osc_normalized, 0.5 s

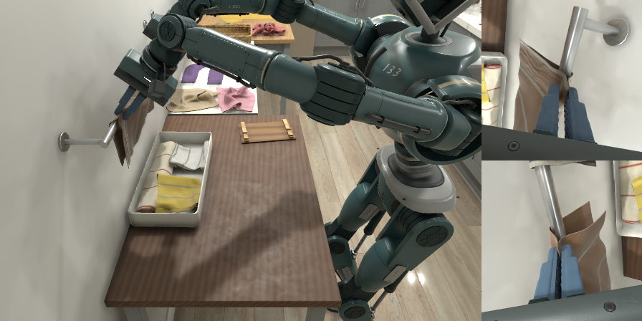R 709 -63 445, 65 0 -76, -76 0 -65, 3. L 711 177 445, 64 1 -76, 76 0 64, 8. Base. Camera 459 842 819, 1 -80 -61, -100 0 -2

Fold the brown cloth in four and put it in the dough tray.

[-0.047, 0.001, 0.051, 0.000, 0.000, 0.000, 0.92, -0.043, 0.002, 0.052, 0.000, 0.000, 0.000, 0.91, 0.000, 0.000, 0.000]
